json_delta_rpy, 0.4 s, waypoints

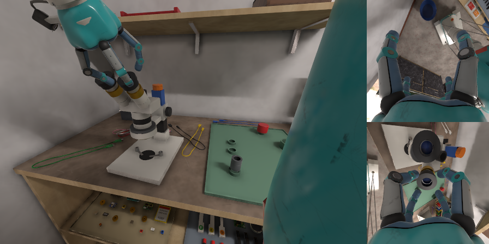R 426 -243 319, 22 -56 -80, -46 -78 42, 51, tips 0 -32 123, 33 0 124, 0 32 123, -32 0 123. L 374 303 486, -5 0 -100, 28 -96 -2, 126, tips 0 73 123, 73 0 123, 0 -73 123, -73 0 123. Base. Head -53 24. Camera 132 -73 342, 55 -73 -41, -80 -61 0

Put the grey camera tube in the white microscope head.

{"right": {"position": {"x": -27.2, "y": -45.5, "z": 45.9}, "rotation": {"roll": 6.2, "pitch": 0.0, "yaw": -4.5}, "grip": 0.29, "thumb": {"thumb_x": 0.0, "thumb_y": 5.5, "thumb_z": -0.7}, "index": {"index_x": -7.7, "index_y": 0.0, "index_z": -1.6}, "middle": {"middle_x": 0.0, "middle_y": -6.2, "middle_z": -1.2}, "ring": {"ring_x": 7.5, "ring_y": 0.0, "ring_z": -1.8}}, "left": {"position": {"x": -0.2, "y": 0.0, "z": 0.1}}, "base": {"forward": 0.1, "left": -0.2, "turn_left": 0.0}}
